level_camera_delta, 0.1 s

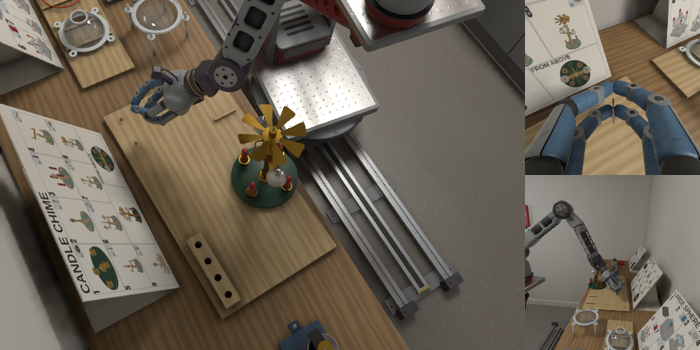R -193 1028 593, -77 64 -4, -5 0 100, 0, tips 18 -5 146, 18 8 146, -18 8 147, -18 -6 147. Base. Camera 1143, 7 92 39, 100 -7 0

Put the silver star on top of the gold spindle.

R501437498494479514501t500503499i500496499m500494497r500506498 B500500500
